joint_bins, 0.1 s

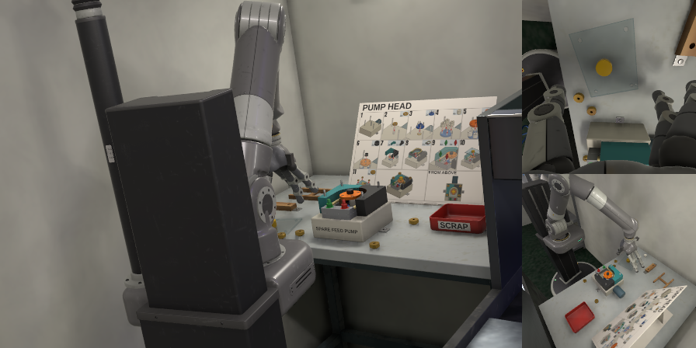R joints 1 31 27 102 -34 60 28, 568 187 63, 0 0 -100, 98 -18 0, 152, tips 0 -90 177, 30 124 157, 0 90 178, -30 125 157. Torso joints 655. Camera -987 -661 597, 84 48 -24, 46 -87 -16

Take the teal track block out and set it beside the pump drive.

129 126 128 127 128 131 126 253 128 134 128 128 128 128 128 121 128 128 128 128 128
